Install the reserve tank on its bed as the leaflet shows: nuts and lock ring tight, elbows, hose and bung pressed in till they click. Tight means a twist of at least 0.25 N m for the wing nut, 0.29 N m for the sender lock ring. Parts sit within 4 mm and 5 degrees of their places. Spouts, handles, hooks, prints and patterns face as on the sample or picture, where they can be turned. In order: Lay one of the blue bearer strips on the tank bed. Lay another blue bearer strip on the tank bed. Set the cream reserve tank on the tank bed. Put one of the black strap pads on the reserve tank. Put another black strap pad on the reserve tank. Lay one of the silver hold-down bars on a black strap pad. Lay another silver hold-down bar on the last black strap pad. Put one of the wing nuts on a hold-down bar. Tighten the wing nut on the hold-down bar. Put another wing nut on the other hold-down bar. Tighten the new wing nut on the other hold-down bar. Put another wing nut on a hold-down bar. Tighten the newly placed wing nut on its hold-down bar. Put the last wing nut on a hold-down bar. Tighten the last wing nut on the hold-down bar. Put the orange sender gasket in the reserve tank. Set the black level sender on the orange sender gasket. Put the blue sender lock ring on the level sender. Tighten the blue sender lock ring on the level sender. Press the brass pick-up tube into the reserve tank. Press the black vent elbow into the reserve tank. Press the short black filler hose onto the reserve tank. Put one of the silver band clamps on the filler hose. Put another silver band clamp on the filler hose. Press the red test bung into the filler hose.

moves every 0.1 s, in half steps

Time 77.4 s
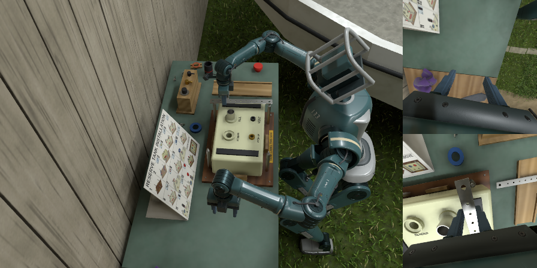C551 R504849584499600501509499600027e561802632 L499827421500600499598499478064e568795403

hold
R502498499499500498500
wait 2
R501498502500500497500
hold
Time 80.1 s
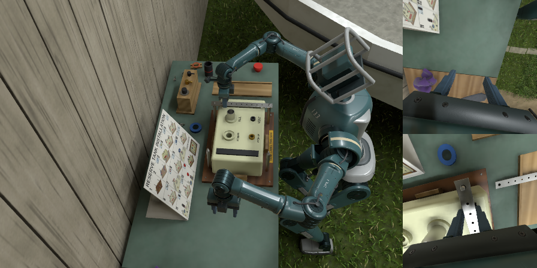C551 R505858588500600501513499599027e563806635 L500827421500600499598499478064e568795403

Re499498498
hold
hold
hold
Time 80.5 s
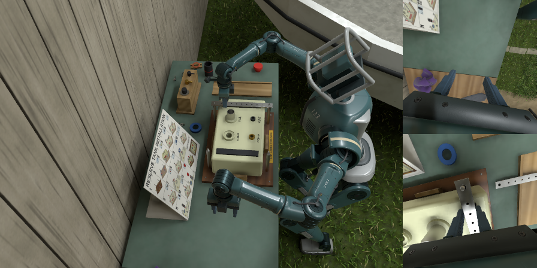C551 R505858588500600500513500599027e563806635 L500827421500600499598499478064e568795403

R500502500500500500513
hold
hold
hold
hold
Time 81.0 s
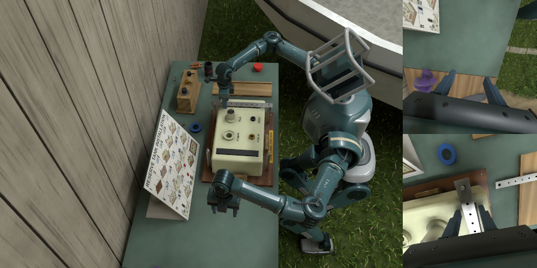C551 R505859589500600500513500599040e563806635 L500827421500600499598499478064e568795403

R503492500
R504482502500498500500
R508474507500492500500
R514474514500484500504
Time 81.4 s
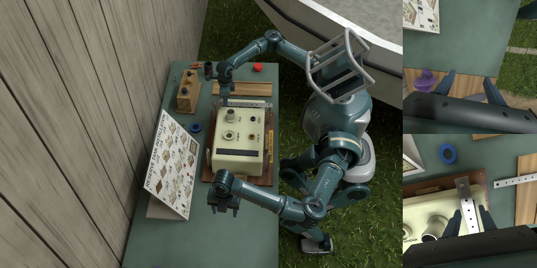C551 R506855589500600500509500600041e564805636 L500827421500600499598499478064e568795403

R522480524500476500500
R527488530500470500500
R529494533500466500500
R526498535500464500500
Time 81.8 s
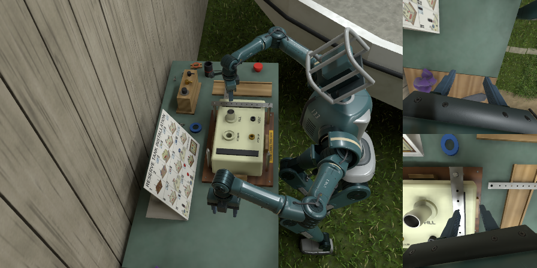C551 R512852596500600500486500599044e570804641 L500827421500600499598499478064e568795403

R523500535500464500500
R519502533500464500500
R516502533502464499500
R513502536502462499500
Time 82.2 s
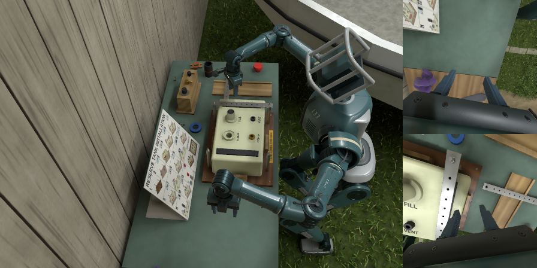C551 R516853603500600501460499591044e576805646 L500827421500600499598499478064e568795403

R512504537500464500500
R509510537500464500500
R503520536500464500500
R499530537500464500500
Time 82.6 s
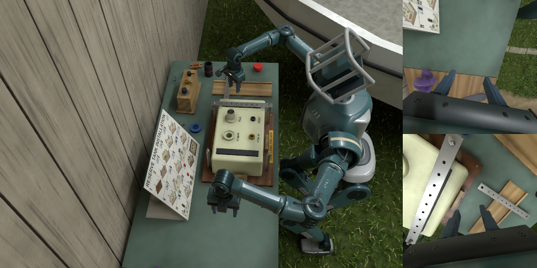C551 R517856611500600501436499577044e581807649 L500827421500600499598499478064e568795403

R498540535500464500500
R496548537500464500500
R492552538500462500500
R489554537500462500500
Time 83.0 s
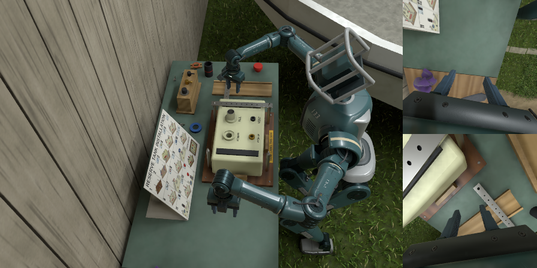C551 R516866619500600501418499557044e584811651 L500827421500600499598499478064e568795403

R485554538500464500500e500510503
R482554538500464500500
R478554536500464500500
R476554534500464500500
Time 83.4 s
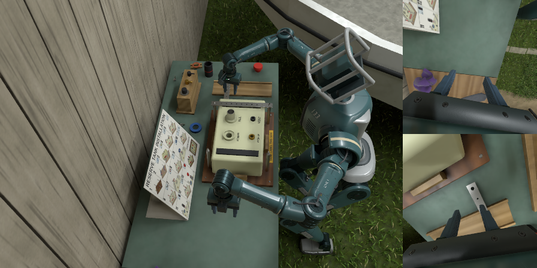C551 R512878627500600500406500533044e583814651 L500827421500600499598499478064e568795403

R475548533500466500500
R479540528501472502500
R484528521501480502500
R490518513500488500500
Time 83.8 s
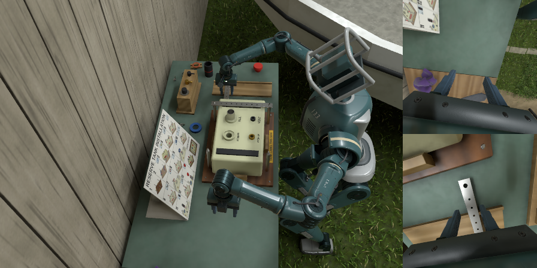C551 R507885632500600501401500515044e580817649 L500827421500600499598499478064e568795403

R495508507500494500500
hold
hold
hold
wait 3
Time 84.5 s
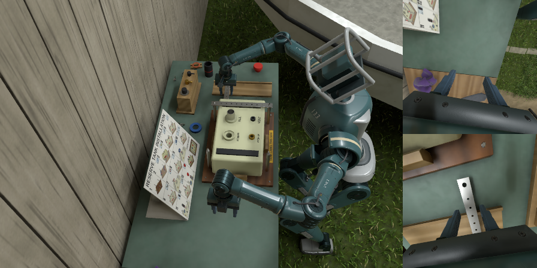C551 R507886633500600501401500513044e579817648 L500827421500600499598499478064e568795403

R499508498
R499518498
R499528498
R499530498
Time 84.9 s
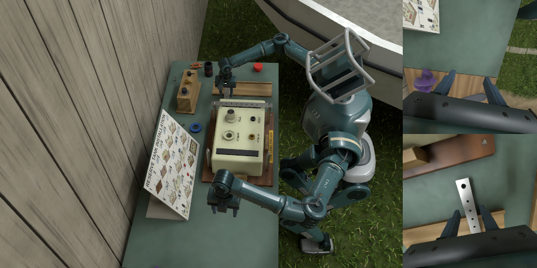C551 R507890633500600501401500513044e579819648 L500827421500600499598499478064e568795403

R500524500
R500514500
hold
hold
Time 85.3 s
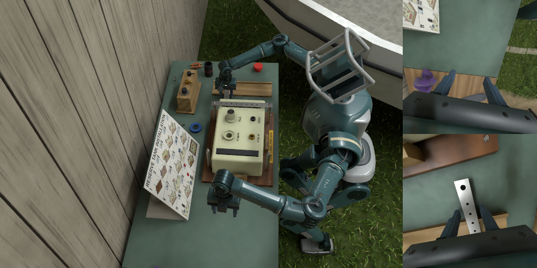C551 R507893633500600501401500513044e578820647 L500827421500600499598499478064e568795403

R500500500500500500460
R500500500500500500460
R500500500500500500460
R500500500500500500466
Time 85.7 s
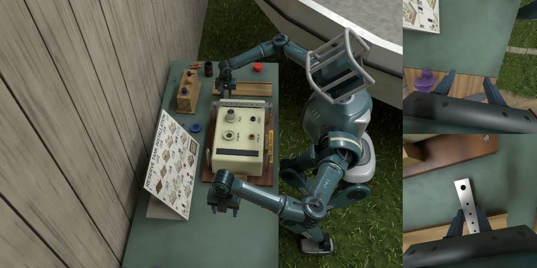C551 R507893633500600501401500513028e578820647 L500827421500600499598499478064e568795403

hold
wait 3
R500488497
R502472493500498500500
R503448487500494500500
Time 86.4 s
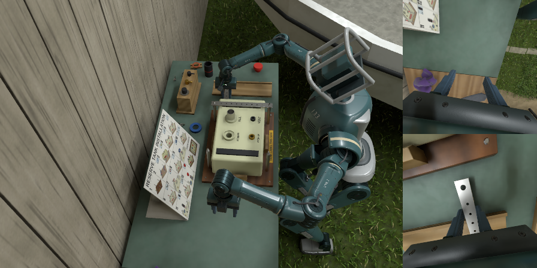C551 R507891632500600500401500513027e579819648 L499827421500600499598499478064e568795403

R505428483500492500500
R505410478501492502500
R506400475503490500500
R506396472502490499500
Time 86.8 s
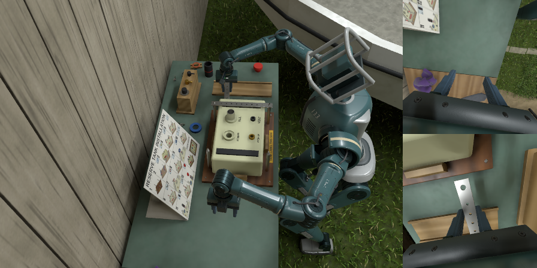C551 R508873628499600500400499507027e580813649 L500827421500600499598499478064e568795403

R506396472502490499500e497456497
R508406465500486500500
R510416456500482500500
R513436440502478499500
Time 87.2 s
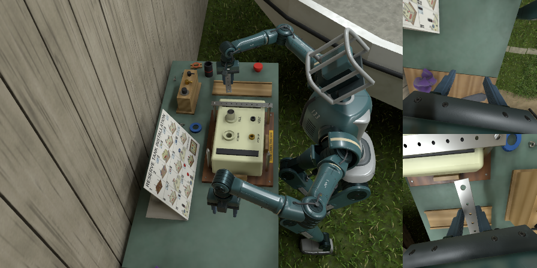C551 R510853620499600500400499496027e580805648 L500827421500600499598499478064e568795403

R518454427502472499500
R522470413500466500500
R524478406500464500500
R525482403500464500500
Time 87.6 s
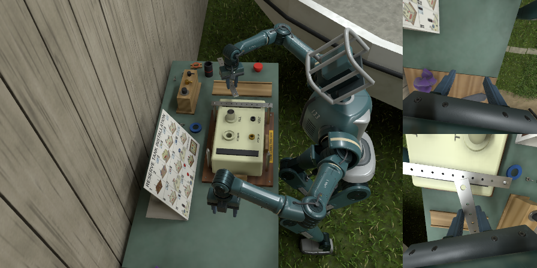C551 R515845602500600500404500473027e575803645 L500827421500600499598499478064e568795403

R523484402500462500500
R525486403500462500500
R525486403500462500500e461480462
R525488403501464502500
